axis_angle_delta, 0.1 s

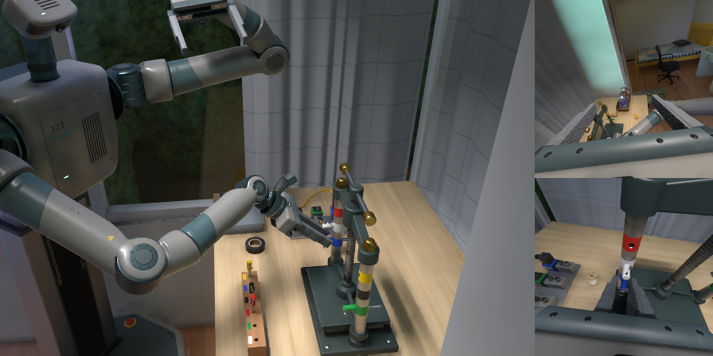R 690 272 926, 63 44 -64, 57 -82 0, 29. L 428 184 1446, 69 -61 -40, -69 -72 -9, 128. Camera 1070 -727 1756, -42 75 -52, 88 48 -1

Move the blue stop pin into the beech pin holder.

right position: 0.0 0.0 -0.1; gripper: 0.0
left rotation: 0.62 -0.77 -0.13 0.1
